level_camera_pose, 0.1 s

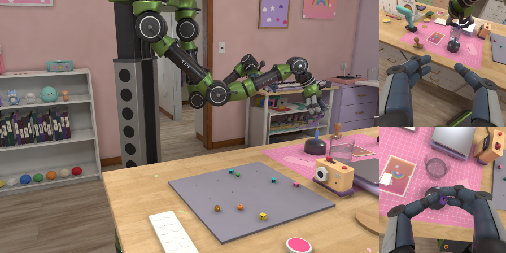R 531 314 1180, 17 81 -56, -75 -26 -61, 5, tips 0 -13 130, 12 5 129, -12 14 131. L 395 241 1457, 57 50 -65, -75 0 -66, 44, tips 0 31 145, 12 -30 146, -12 -30 146. Base. Camera 467, 0 28 96, 100 2 0
R633579545517581444425474439005t500500500i500500500m500500500 L599560614557550435425500434044t500500500i500500500m500500500 B500500500

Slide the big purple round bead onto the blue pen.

R633580545517581444425474439000t500503498i500501500m500494497
